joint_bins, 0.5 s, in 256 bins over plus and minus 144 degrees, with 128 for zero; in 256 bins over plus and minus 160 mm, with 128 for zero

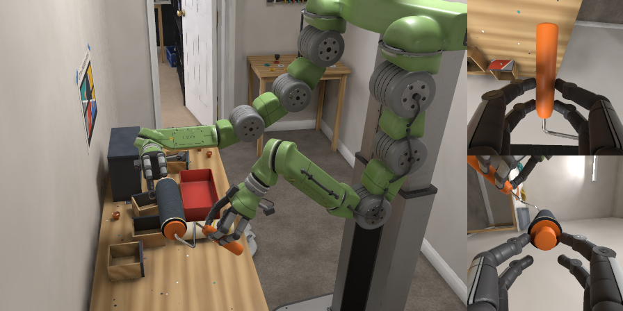R joints 2 30 16 46 124 -106 -51, 636 37 331, 7 100 1, 5 -2 100, 40, tips 19 -28 146, 18 28 147, -18 27 146, -18 -26 147. L joints -5 -10 18 123 142 114 52, 520 160 240, 61 -5 -79, 9 100 1, 21, tips 18 18 146, 18 -18 146, -18 -19 146, -18 18 146. Torso joints 783. Base. Camera 763 1011 938, -28 -83 -48, -95 31 1

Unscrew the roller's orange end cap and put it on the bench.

128 124 134 123 128 128 181 80 128 128 128 128 128 128 128 128 128 128 128 128 128 128 128 128 128 128 128 13 128 128 128 128 128 128 128 128 128 128 128 128 128 128 128 128
